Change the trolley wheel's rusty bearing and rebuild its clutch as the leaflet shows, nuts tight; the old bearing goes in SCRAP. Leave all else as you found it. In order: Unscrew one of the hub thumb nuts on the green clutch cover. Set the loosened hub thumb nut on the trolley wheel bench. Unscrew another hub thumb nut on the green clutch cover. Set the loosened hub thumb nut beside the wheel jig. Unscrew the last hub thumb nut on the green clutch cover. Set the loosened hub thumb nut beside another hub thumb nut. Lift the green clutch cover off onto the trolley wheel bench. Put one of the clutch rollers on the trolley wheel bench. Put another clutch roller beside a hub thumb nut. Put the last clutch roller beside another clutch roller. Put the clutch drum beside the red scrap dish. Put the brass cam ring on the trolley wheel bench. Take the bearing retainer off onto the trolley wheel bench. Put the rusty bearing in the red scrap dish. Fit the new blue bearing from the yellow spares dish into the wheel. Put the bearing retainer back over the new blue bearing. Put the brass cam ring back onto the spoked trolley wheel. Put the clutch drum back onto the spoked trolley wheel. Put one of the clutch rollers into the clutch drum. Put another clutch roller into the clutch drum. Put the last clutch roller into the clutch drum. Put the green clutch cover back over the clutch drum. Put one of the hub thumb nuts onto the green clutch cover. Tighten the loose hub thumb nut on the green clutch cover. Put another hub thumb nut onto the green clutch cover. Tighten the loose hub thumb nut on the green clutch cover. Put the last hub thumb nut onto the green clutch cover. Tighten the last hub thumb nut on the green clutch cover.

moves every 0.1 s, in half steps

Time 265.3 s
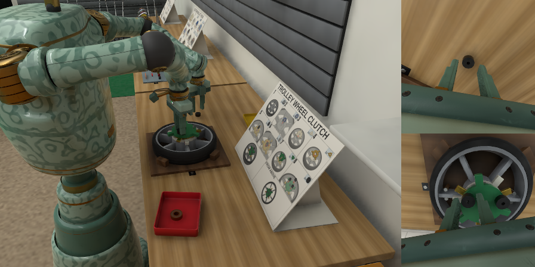C530 R481645499500600500452500588030e473554436 L495664577500600500582500557036e439580611

R500498500
hold
R499500497500500500470
hold
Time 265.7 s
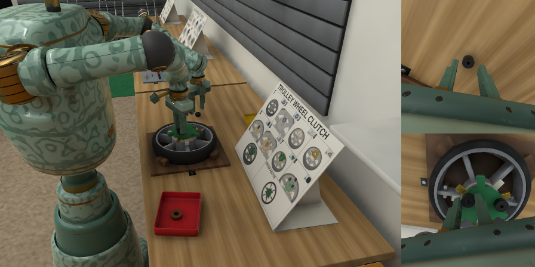C530 R481645499500600500443500582025e473554436 L495664577500600500582500557036e439580611

hold
R500500500
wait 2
R500500500500546500500
R500500500500594500500
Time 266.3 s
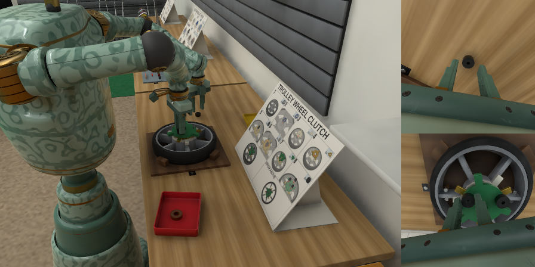C530 R481645499500600500463500593024e473554436 L495664577500600500582500557036e439580611

R500500500499610502500
R500500500499612502500
R500500500497612501500
R500500500497612501500
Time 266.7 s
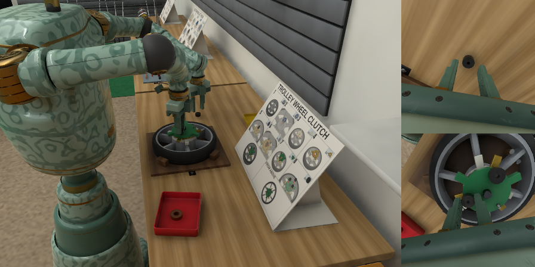C530 R481645499500600500544500590024e473556435 L495664577500600500582500557036e439580611

R500500500497612501500
R500500500500614500500
R500500500499614502500
R500500500499612502500
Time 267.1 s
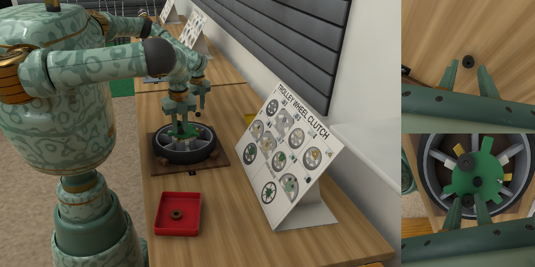C530 R481645499500600500596500527024e474557435 L495664577500600500582500557036e439580611

R500500500499612502500
R500500500499612502500
R500500500499612502500
R500500500499612502500
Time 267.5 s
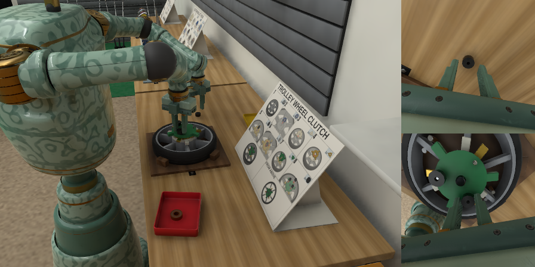C530 R481645499500600500585500447024e474560434 L495664577500600500582500557036e439580611

R500500500499612502500
R500500500500614500500
R500500500500612500500e502522490
R500500500500612500500
